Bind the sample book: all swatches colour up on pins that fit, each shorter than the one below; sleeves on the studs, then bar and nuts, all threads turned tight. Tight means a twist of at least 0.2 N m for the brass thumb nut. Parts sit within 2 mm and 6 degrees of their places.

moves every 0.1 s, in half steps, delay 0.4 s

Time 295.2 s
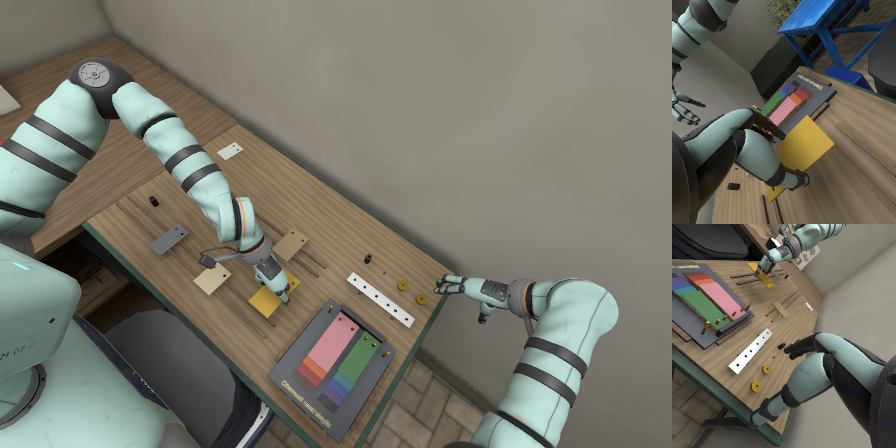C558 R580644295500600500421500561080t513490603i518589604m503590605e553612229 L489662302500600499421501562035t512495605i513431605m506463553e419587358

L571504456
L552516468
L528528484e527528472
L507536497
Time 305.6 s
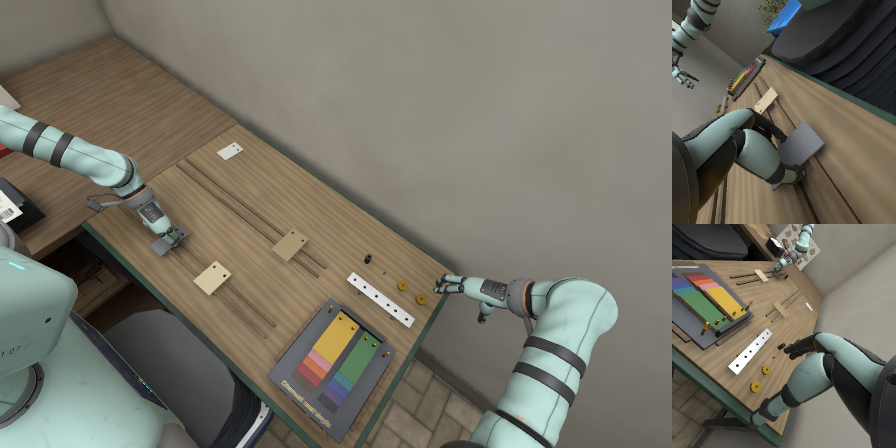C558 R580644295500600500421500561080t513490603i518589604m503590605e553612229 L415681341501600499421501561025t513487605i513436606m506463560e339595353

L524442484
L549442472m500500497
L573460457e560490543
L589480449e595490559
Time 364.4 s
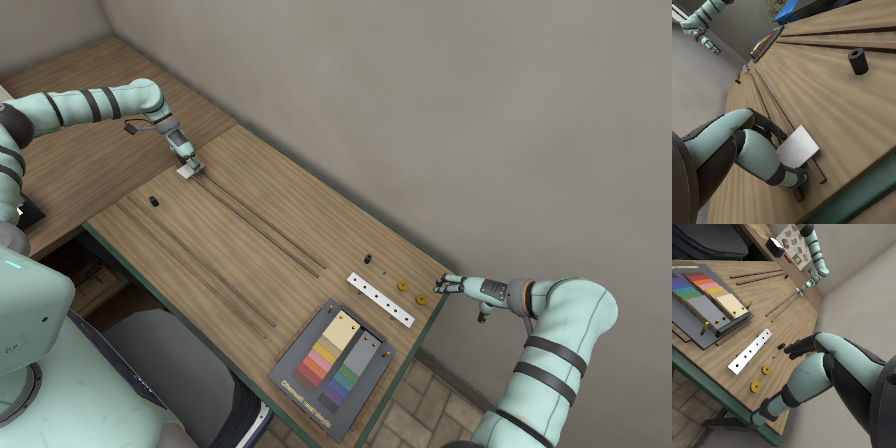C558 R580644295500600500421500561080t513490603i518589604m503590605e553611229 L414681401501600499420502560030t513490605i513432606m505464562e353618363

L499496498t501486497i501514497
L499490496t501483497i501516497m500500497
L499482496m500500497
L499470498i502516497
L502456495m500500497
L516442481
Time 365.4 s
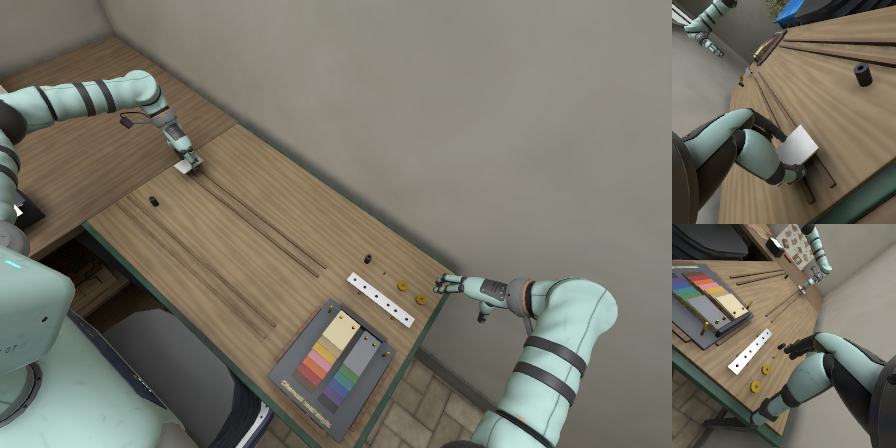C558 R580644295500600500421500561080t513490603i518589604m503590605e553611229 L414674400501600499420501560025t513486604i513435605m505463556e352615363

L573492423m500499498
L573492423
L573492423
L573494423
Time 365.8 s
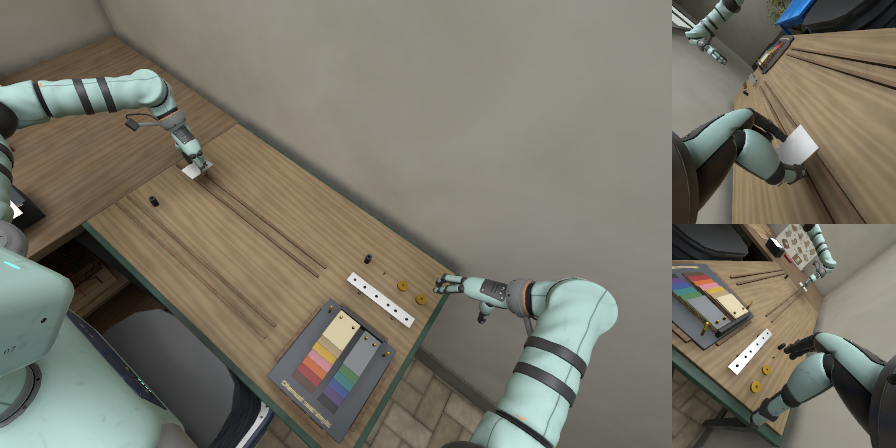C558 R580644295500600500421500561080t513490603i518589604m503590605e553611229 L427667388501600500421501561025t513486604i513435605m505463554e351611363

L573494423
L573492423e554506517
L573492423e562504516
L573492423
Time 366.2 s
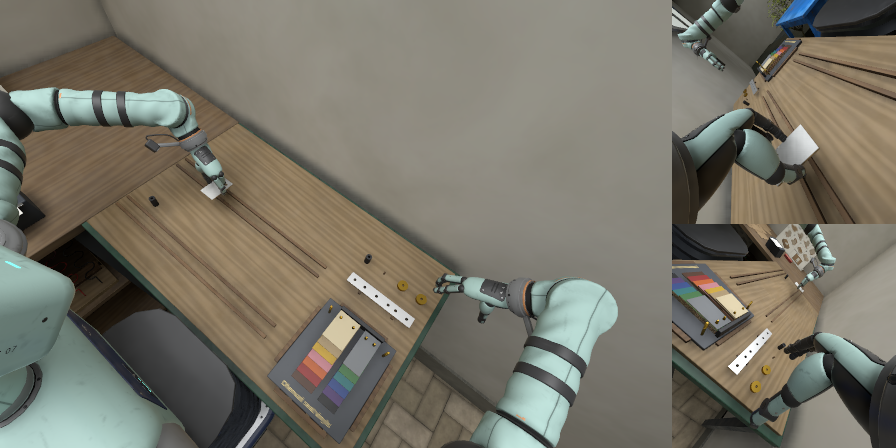C558 R580644295500600500421500561080t513490603i518589604m503590605e553611229 L443666371500600500421500561025t513486604i513435605m505462553e356612365

L573492423
L571494424
L571492424
L571492424
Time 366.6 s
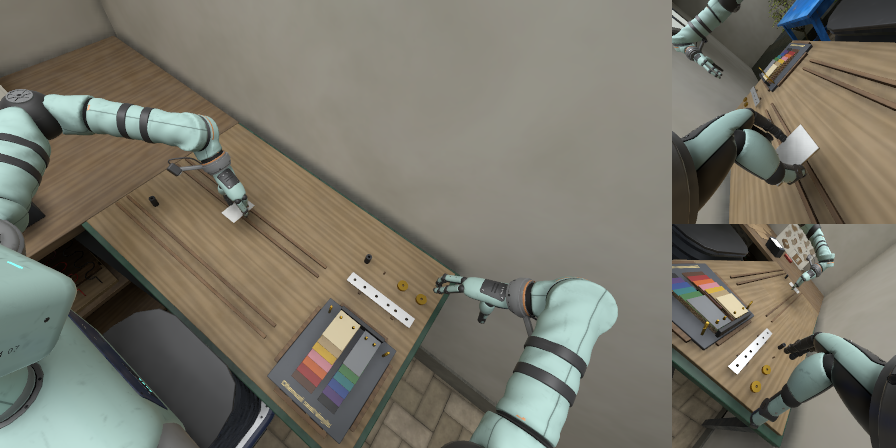C558 R580644295500600500421500561080t513490603i518589604m503590605e553611229 L460665355500600499421501561025t513486604i513435605m505462553e368613369

L571494424
L571494424
L573492423e595494479
L573492423
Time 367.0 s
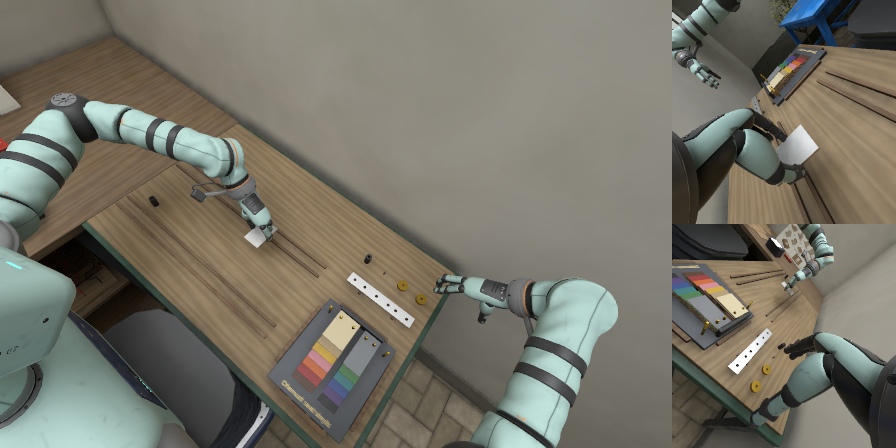C558 R580644295500600500421500561080t513490603i518589604m503590605e553611229 L476664338500600499421501561025t513486604i513435605m505462553e385615370

L571494426
L571494426
L571492426
L571492426
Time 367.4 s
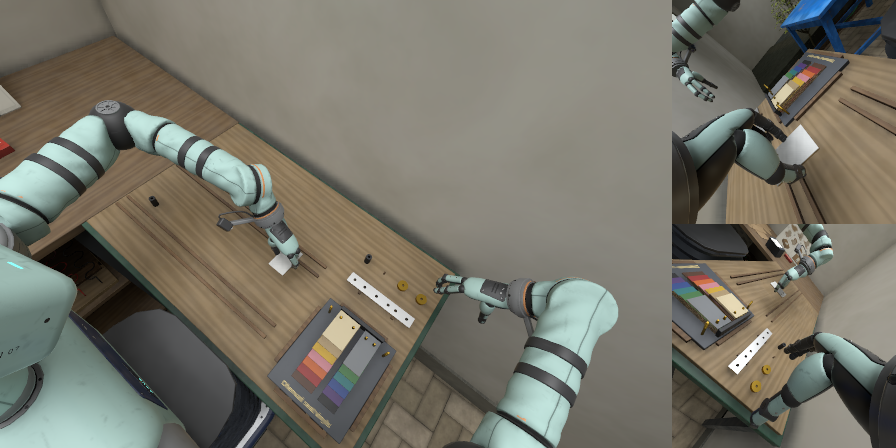C558 R580644295500600500421500561080t513490603i518589604m503590605e553611229 L492663321500600499421501561025t513486604i513435605m505462553e405614367

L571492424
L571492426
L571492426
L571492426
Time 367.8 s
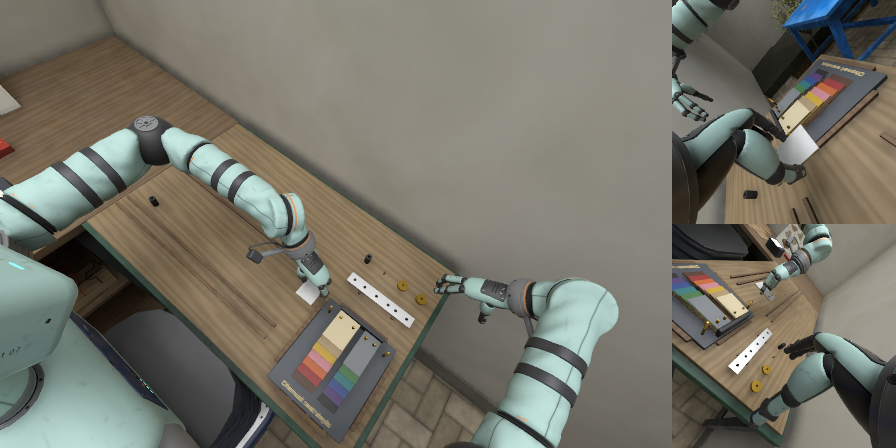C558 R580644295500600500421500561080t513490603i518589604m503590605e553611229 L509662305500600499421500561025t513486604i513435605m505462553e425613358

L568496429
L556506441
L538516456e535504436
L520526479e519500462
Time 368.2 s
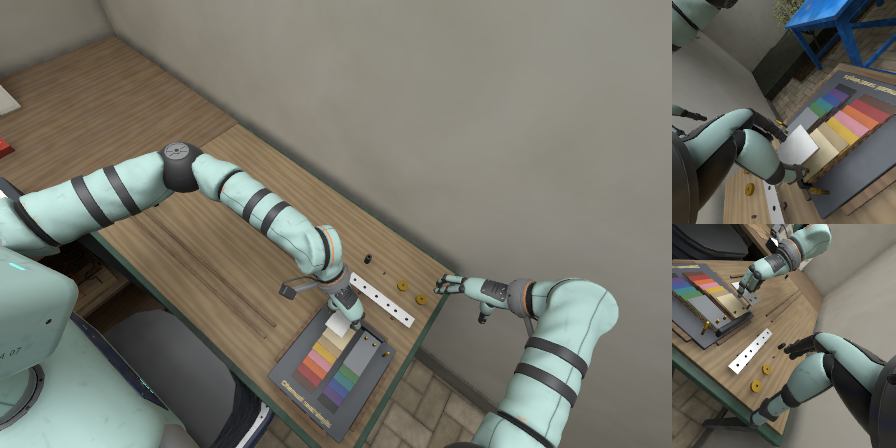C558 R580644295500600500421500561080t513490603i518589604m503590605e553611229 L525661288500600499421500561025t513486604i513435605m505462553e443612343

L505532496e507502484
L497532503499500498500e505504491
L497528503e504502490
L497514499
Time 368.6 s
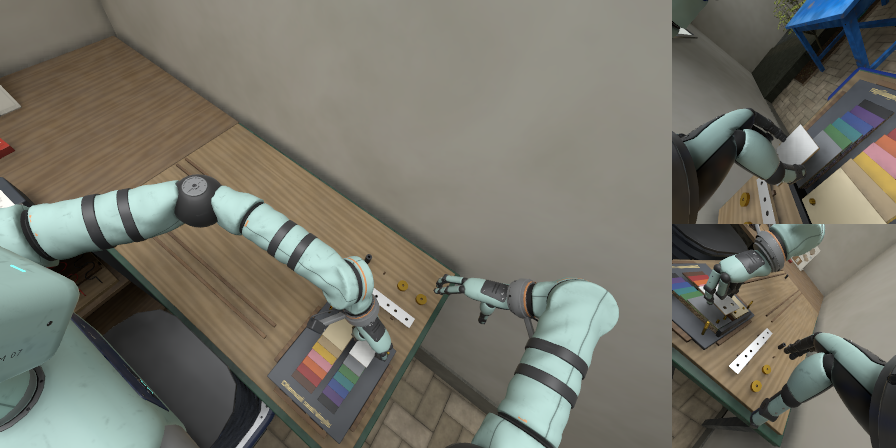C558 R580644295500600500421500561080t513490603i518589604m503590605e553611229 L536664276500600499421500561025t513486604i513435605m505462553e453613327

hold
hold
L496496501
hold
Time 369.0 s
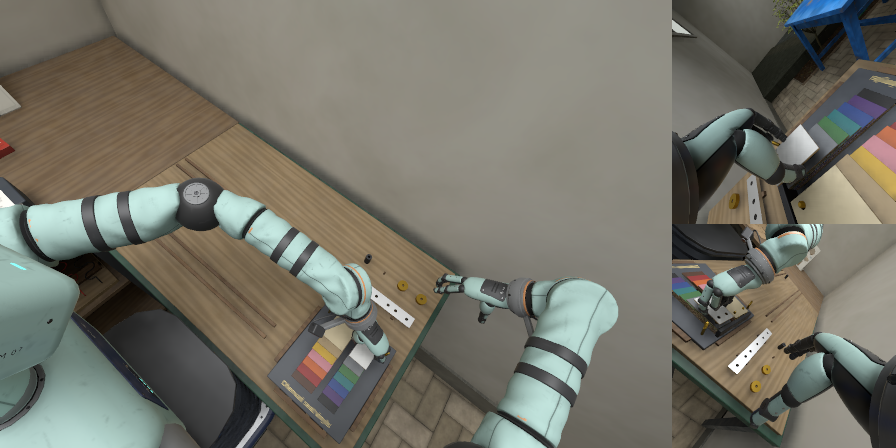C558 R580644295500600500421500561080t513490603i518589604m503590605e553611229 L537671277501600499421501561025t513486604i513435605m505462553e454613324

hold
hold
hold
hold
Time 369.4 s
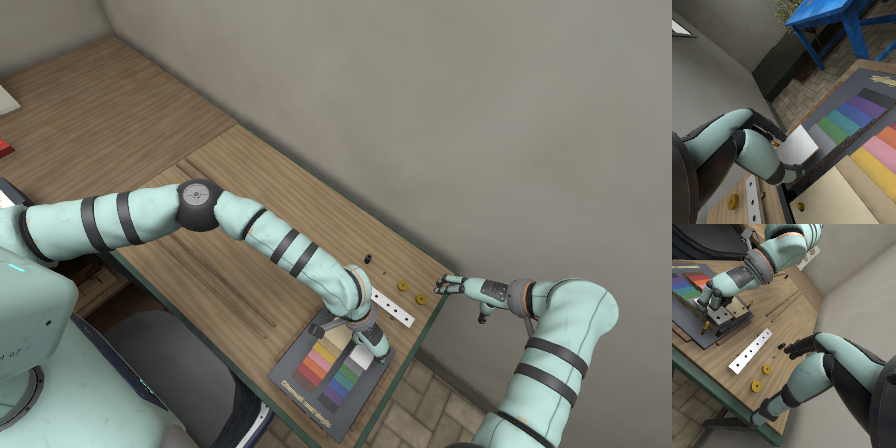C558 R580644295500600500421500561080t513490603i518589604m503590605e553611229 L537671276501600499421501561025t513486604i513435605m505462553e454613324

L494496500
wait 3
L496500501t500484497
L494504502
L494502502501500497500
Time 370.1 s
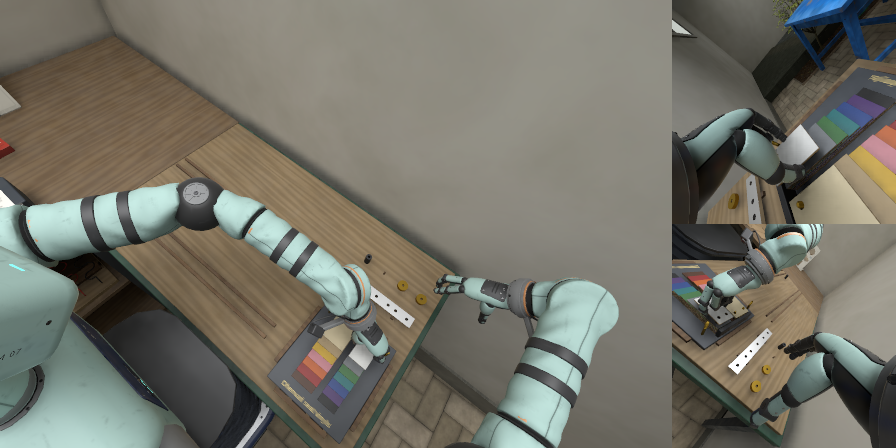C558 R580644295500600500421500561080t513490603i518589604m503590605e553611229 L537671277501600499421501561025t513486604i513435605m505462553e454613324

L496500501
L497500499
L497502499
L496502500
L496500500
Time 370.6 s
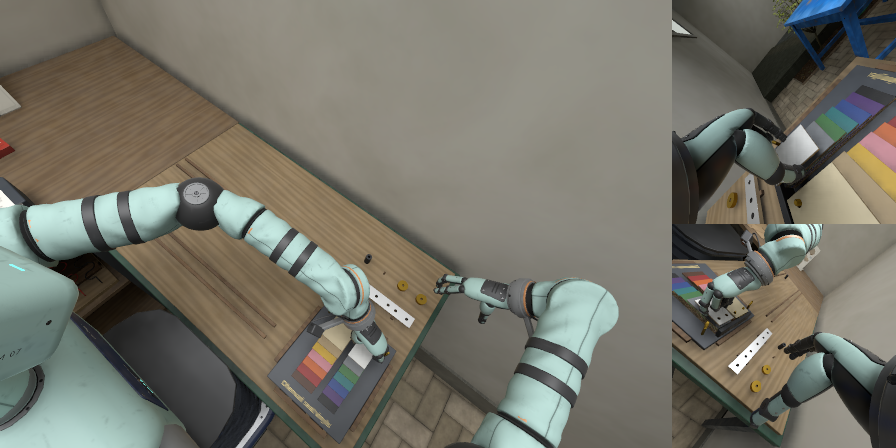C558 R580644295500600500421500561080t513490603i518589604m503590605e553611229 L536672277501600499421501561025t512486604i513435605m505462553e454613325

hold
hold
hold
hold
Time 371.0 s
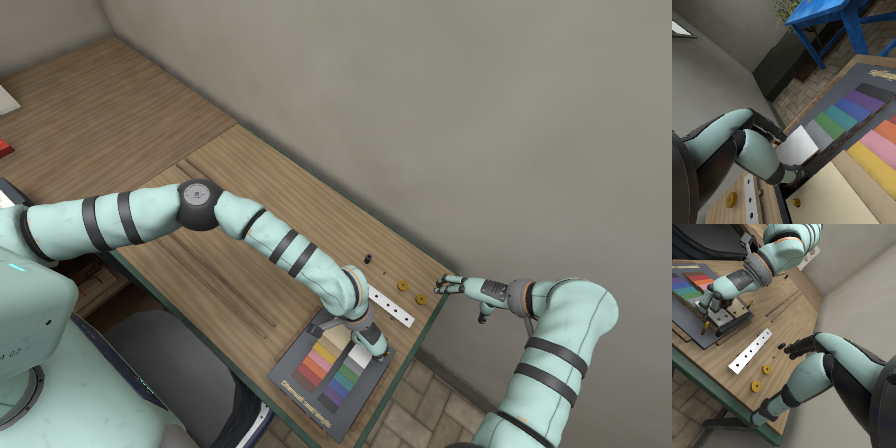C558 R580644295500600500421500561080t513490603i518589604m503590605e553611229 L536673277502600500421502561025t512486604i513435605m505462553e454614325

hold
L497500499498498501500
L497502499497496503500t501488498i501513498
Lt500496500i500504500
Lt500501500i500499500
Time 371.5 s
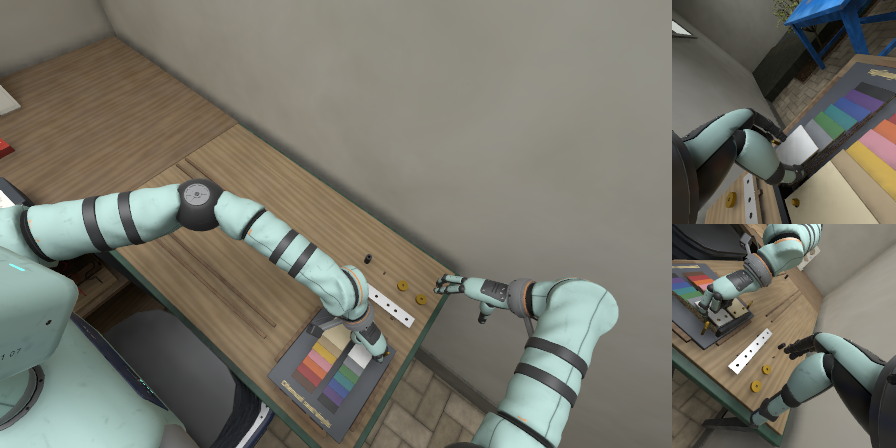C558 R580644295500600500421500561080t513490603i518589604m503590605e553611229 L536673277502600500421502561025t512486604i513435605m505462553e454614325

L496496500t500501500i500499500
Lt500502500i500498500
Lt500502500i500498500
Lt500504500i500496500
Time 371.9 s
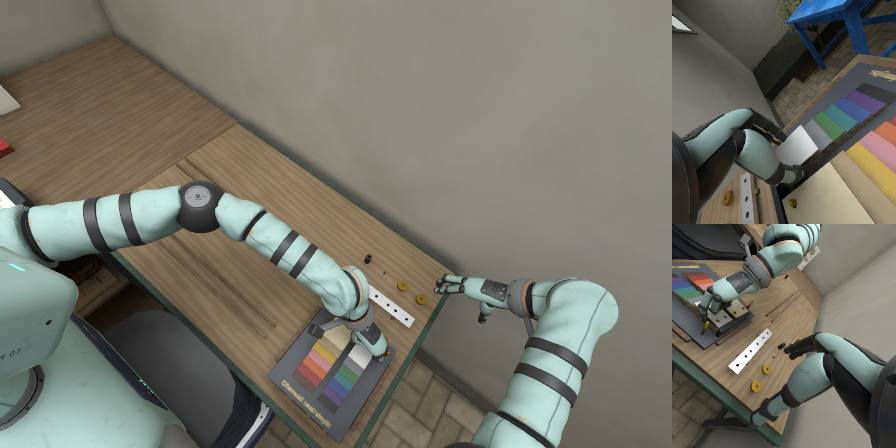C558 R580644295500600500421500561080t513490603i518589604m503590605e553611229 L537674277500600498420501560026t512487604i513435606m505462553e454615324

Lt500503500i500497500m500500501
Li500499500m500501505
Lt501501500
L496496500m500501505
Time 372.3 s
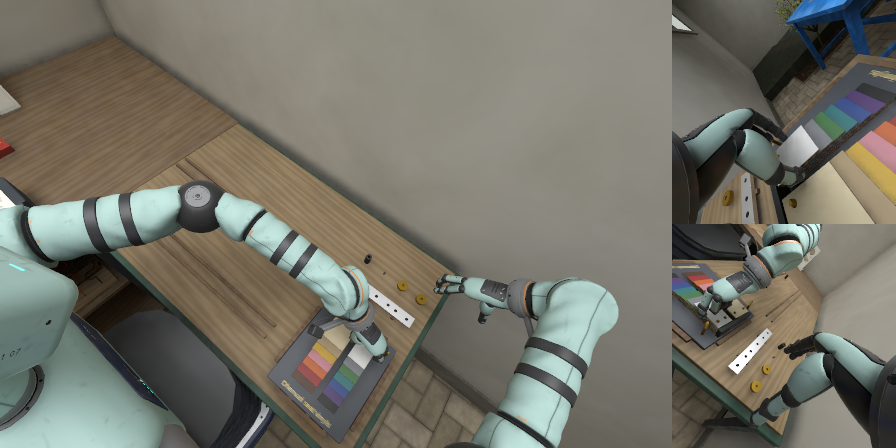C558 R580644295500600500421500561080t513490603i518589604m503590605e553611229 L536674277500600498420501560029t512489605i513432606m505462553e454615324

L496486500
L496476500
L496468500m500500502
L496466500500498500500m500500503
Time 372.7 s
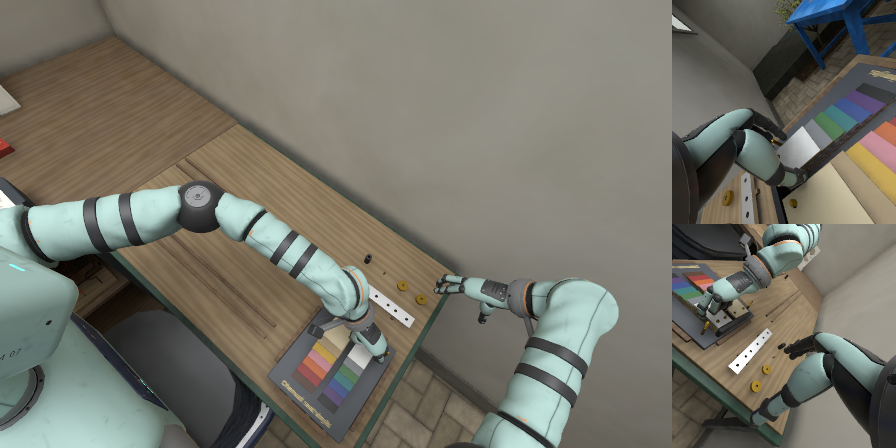C558 R580644295500600500421500561080t513490603i518589604m503590605e553611229 L536674277500600498420501560032t512491605i513430606m505463557e454615324

L497468499e503480497
L497472499m500500502e501480497
Le501490497
L496494500
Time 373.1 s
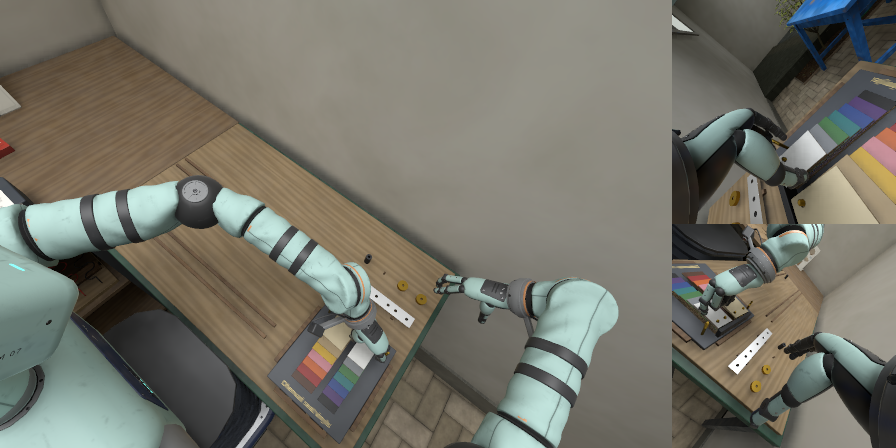C558 R580644295500600500421500561080t513490603i518589604m503590605e553611229 L536669277500600498420501560032t513492605i513430606m505464559e454612325

hold
hold
Li500499500m500500501
Lt500504500i502494500m500499510
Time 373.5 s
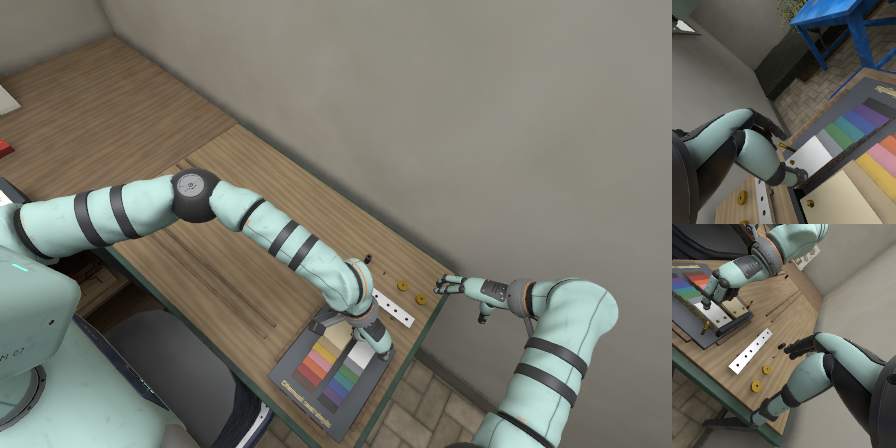C558 R580644295500600500421500561080t513490603i518589604m503590605e553612229 L537665277500600498419501559032t513492605i513430606m505464562e454608325

Lt500511500i504487500m499487530
Lt500516499i505486500m499468540
Lt500516498i505486498m500451533
Li504492498m501460516
Lm501475503
Lm501488500
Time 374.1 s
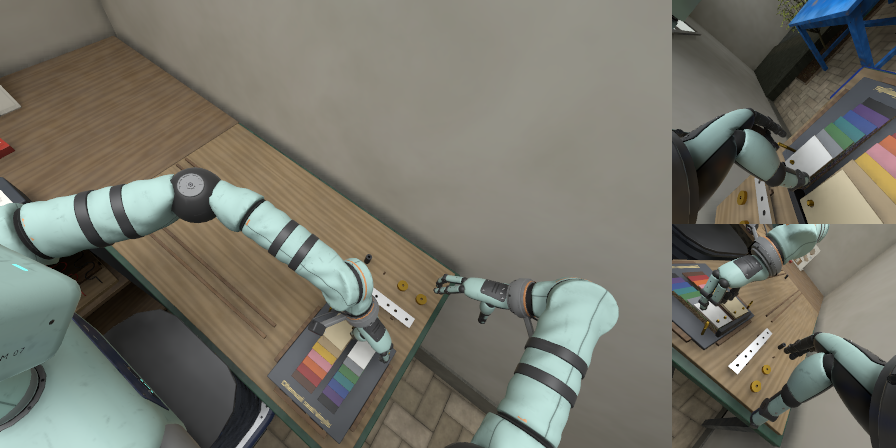C558 R580644295500600500421500561080t513490603i518589604m503590605e553612229 L536665277500600498419501559044t512497605i515422606m504461581e454608325

hold
hold
hold
L491496504t500489502i500509502m500505500
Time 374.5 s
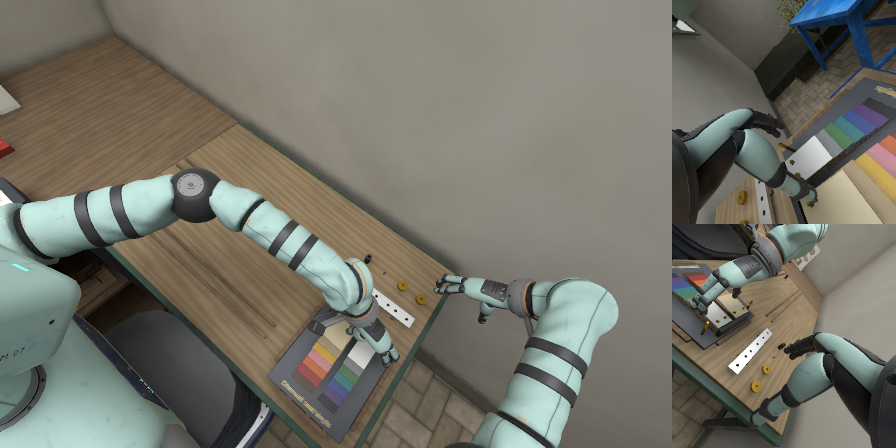C558 R580644295500600500421500561080t513490603i518589604m503590605e553612229 L536665277500600498419501559081t512510603i520411604m505415605e454608325

L484496509t500483502i500515502m500510500
L480496510t500483501i500515501m500511499
L480498510500498500500t500487500i500511499m500511499
L481498512t500489500i500509500m500511500
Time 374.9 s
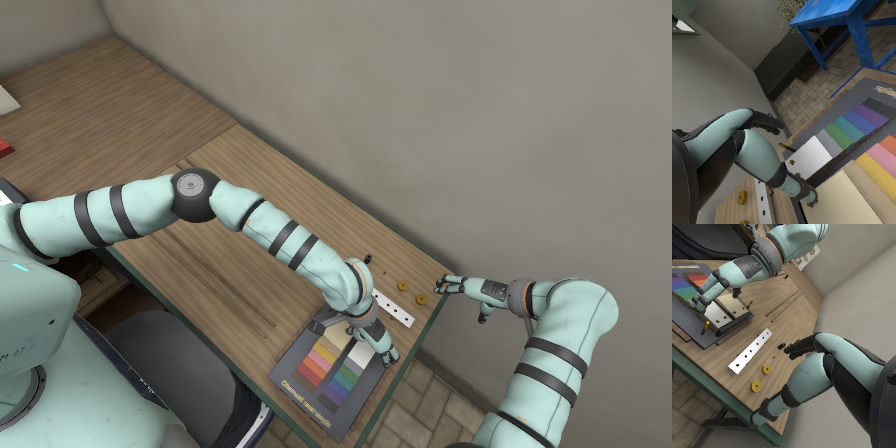C558 R580644295500600500421500561080t513490603i518589604m503590605e553612229 L536665277500600498419501559081t512511603i520411604m505411606e454608325

L474498515500498500500t500487500i500512500m500512500
L457496526500496500500t500493500i500512500m500512500
L437496541500494500500t500496500i500505500m500512500
L421498551500492500500t500497500i500504500m500505500e449460561
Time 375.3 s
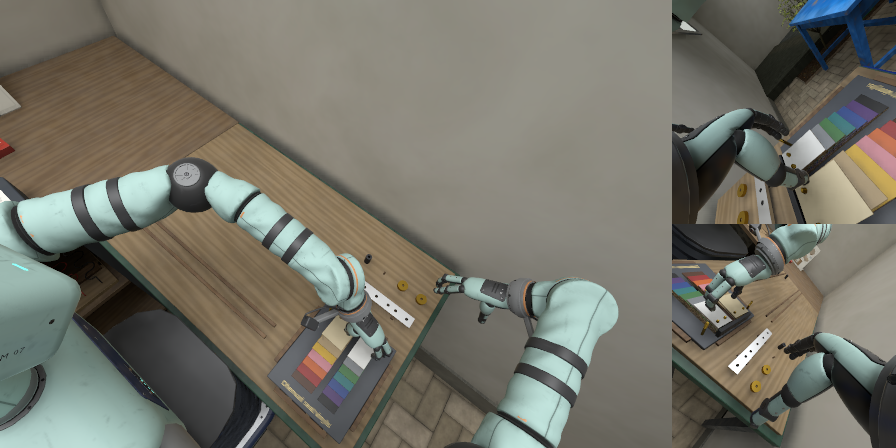C558 R580644295500600500421500561080t513490603i518589604m503590605e553612229 L533665279500600498419501558054t512492604i520428605m505423605e452606329

L413500557501490502500m500505500
L409500558501490502500t501500500m500501500
L409500558501492502500t501495499i500504499m500504499
L410500560501492502500t500498500i500502500m500501500
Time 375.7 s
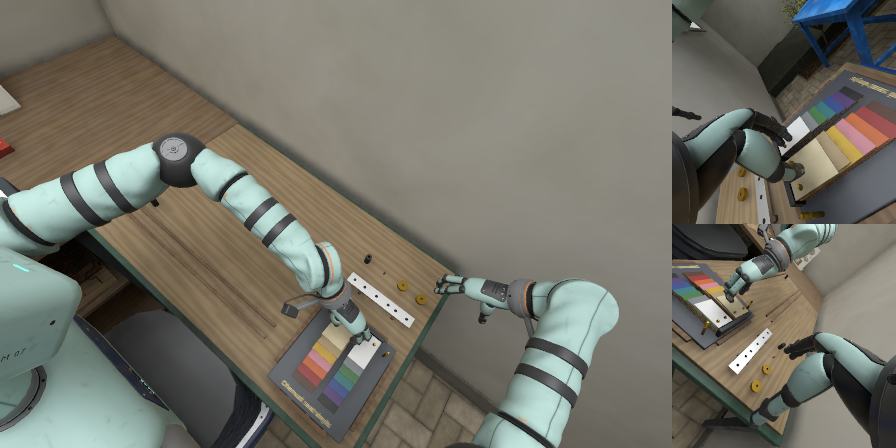C558 R580644295500600500421500561080t513490603i518589604m503590605e553612229 L523665287501600498417502555033t512484605i520439605m505437605e446602338

L408500561501490502500t500492499i500504499m500503499
L407500559499490503500t500501500i500498500m500500501
L407500559499492503500i500498500
L409500558501492502500
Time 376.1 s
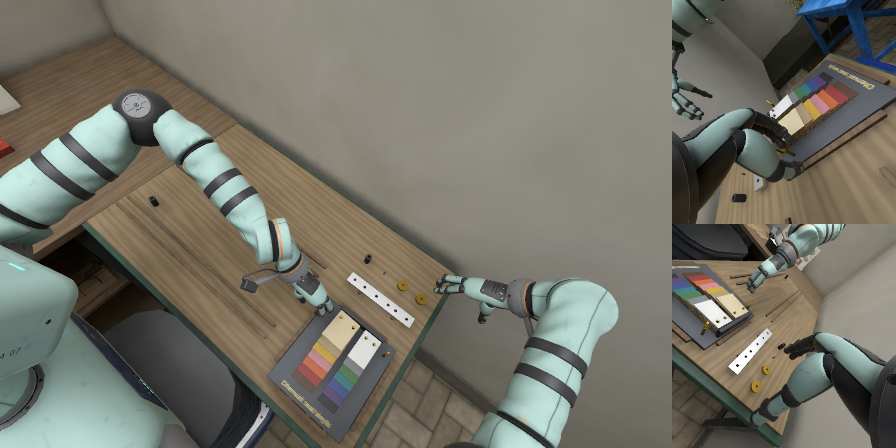C558 R580644295500600500421500561080t513490603i518589604m503590605e553611229 L504665299502600499413502549027t513481604i520442605m505441605e432593351

L409500558501490504500
L409502558501490504500
L409502558501492502500e397490511
L409502558501492502500e395488501
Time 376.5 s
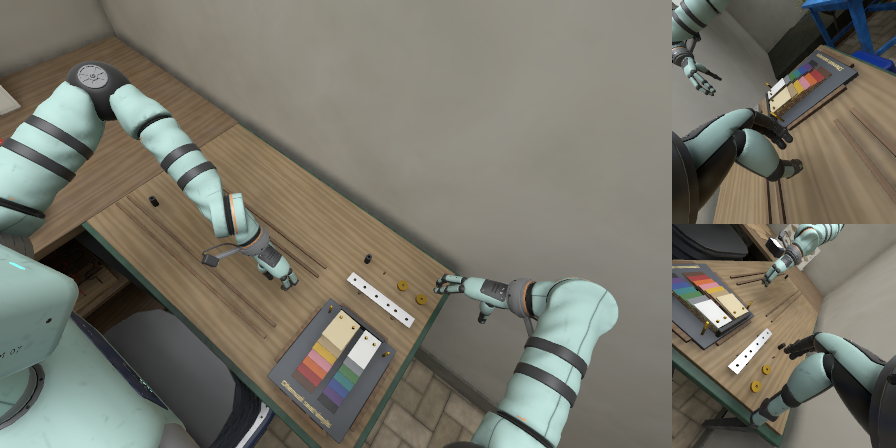C558 R580644295500600500421500561080t513490603i518589604m503590605e553611229 L484666313502600498410502543026t513480604i520441605m505441606e412591362

L410500560501490502500e396490493
L410500560501490502500
L410500560501490502500
L412504559501492502500
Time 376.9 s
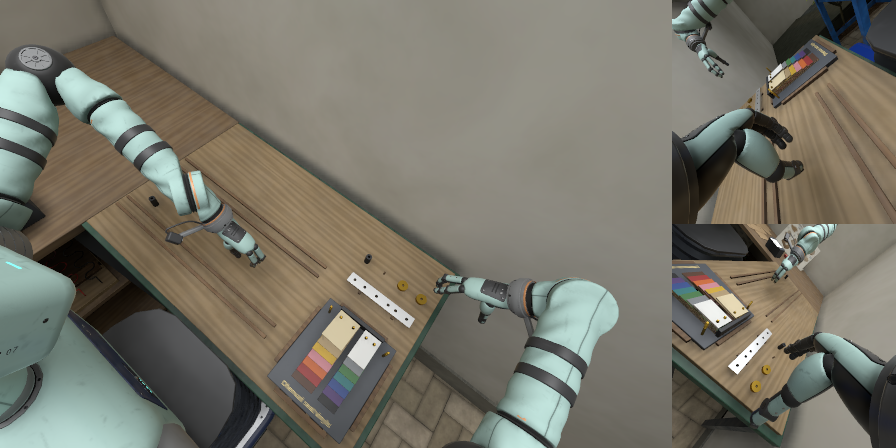C558 R580643295500600500421500561080t513490603i518589604m503590605e553611229 L465666326501600499407502537027t513481604i520441605m505441606e389590367

L412502559501492502500
L410500560501490502500
L410500560501490502500
L410500560501492502500
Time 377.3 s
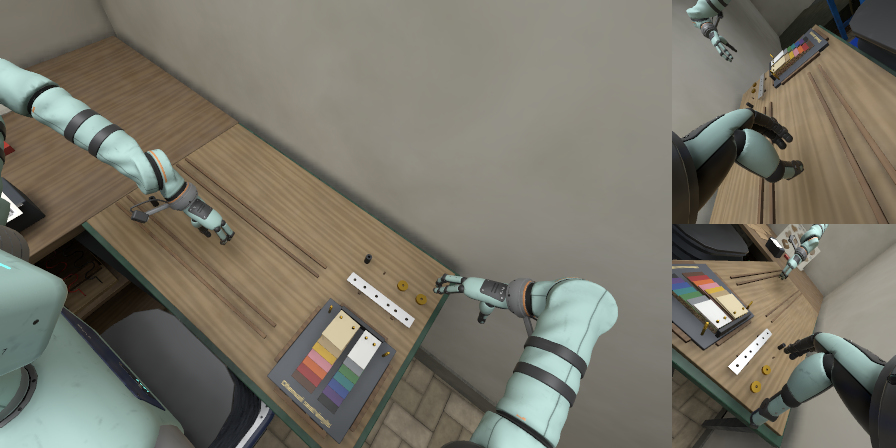C558 R580644295500600500421500561080t513490603i518589604m503590605e552611229 L445667339501600499405501530027t513481604i520441605m505441606e364588364

L411500562501492502500
L411500562501490504500e444510447
L412500559501490504500e454510450
L420500554501492502500e467508461
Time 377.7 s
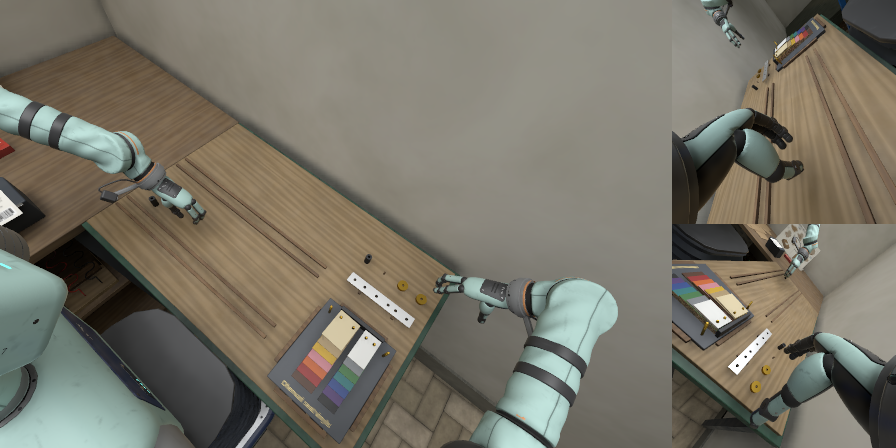C558 R580644295500600500421500561080t513490603i518589604m503590605e552611229 L426667352501600499403501523027t513481604i520441605m505441606e342589353

L434502546500494500500e480502476
L459512527500496500500
L481520512501498502500
L493514503
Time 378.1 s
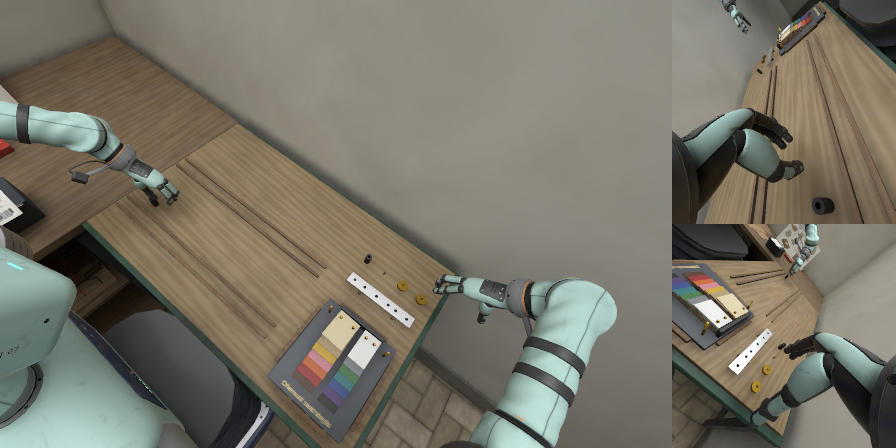C558 R580644295500600500421500561080t513490603i518589604m503590605e553612229 L407668365500600500401500516027t513481604i520441605m505441606e328591341

hold
hold
hold
hold
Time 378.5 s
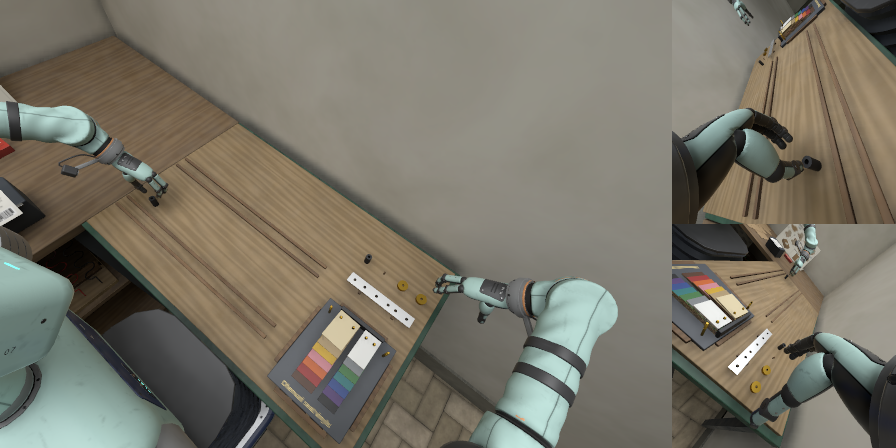C558 R579644295500600500421500561080t513490603i518589604m503590605e553612229 L400671370500600500401500514027t513481604i520441605m505441606e326591338

hold
hold
L502498499
hold
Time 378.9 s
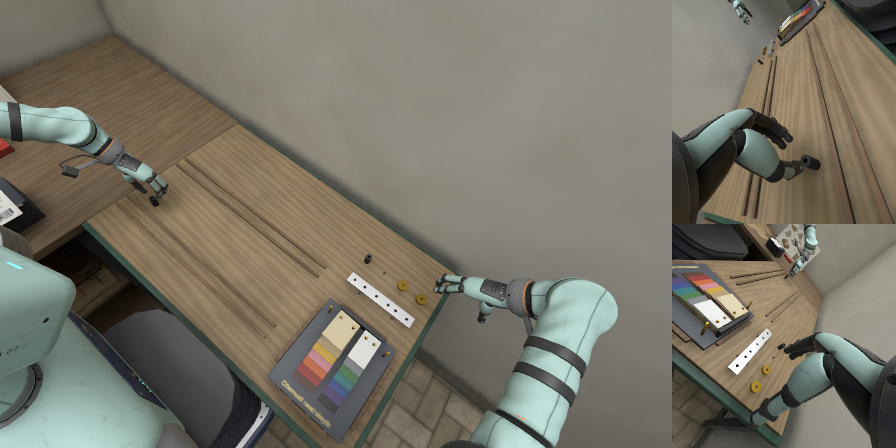C558 R580644295500600500421500561080t513490603i518589604m503590605e553612229 L400671370500600500401500514027t513481604i520441605m505441606e326591338

hold
hold
L491498495
L484498493
hold
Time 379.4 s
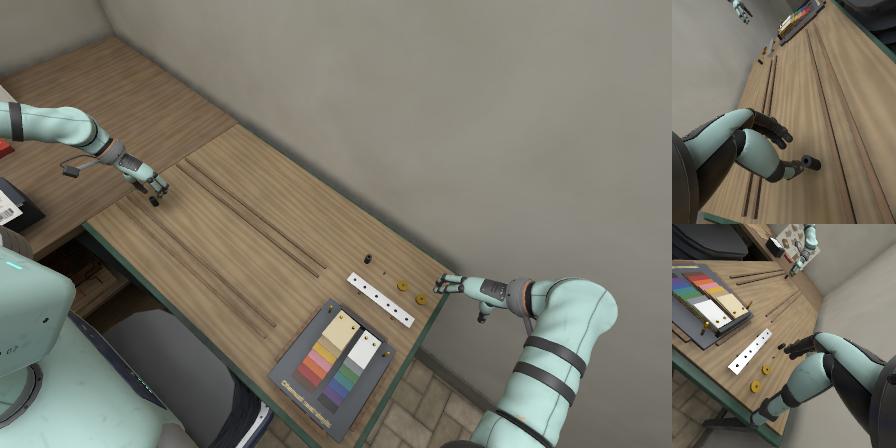C558 R580644295500600500421500561080t513490603i518589604m503590605e553612229 L400671370500600500401500514027t513481604i520441605m505441606e326591339

L495498498
L499498498500498500500
L499498498
hold
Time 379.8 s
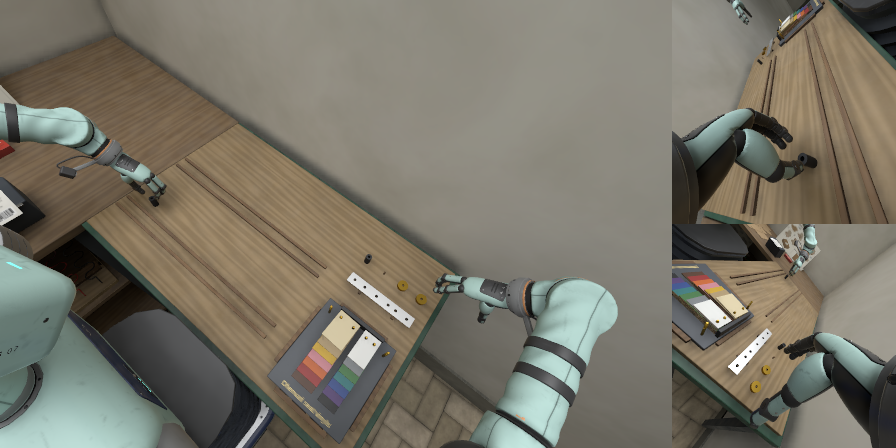C558 R580644295500600500421500561080t513490603i518589604m503590605e553612229 L398672370500600500401500514027t513481604i520441605m505441606e325591337

hold
L497506499
L497516499502502499500
L497520499
L497520499
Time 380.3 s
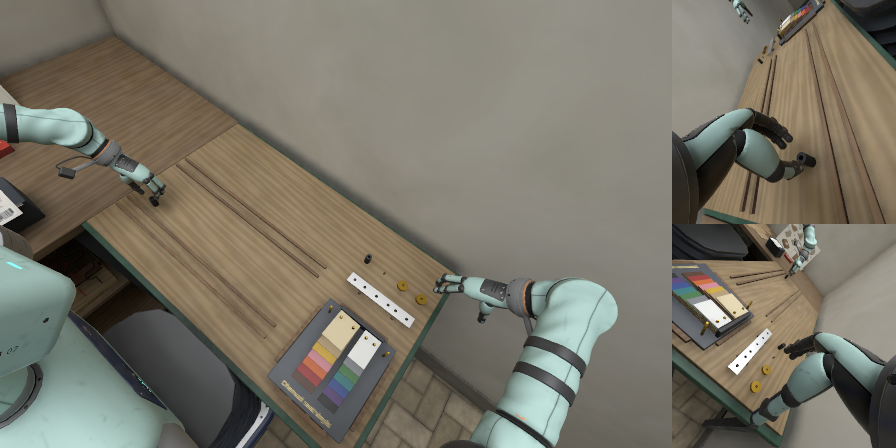C558 R580644295500600500421500561080t513490603i518589604m503590605e553612229 L398672369500600500401500513027t513481604i520441605m505441606e325592337

L499520498
L499516498t500498500i500502500m500504499
L499508496t500496500i500504500m500506499
Li500504500
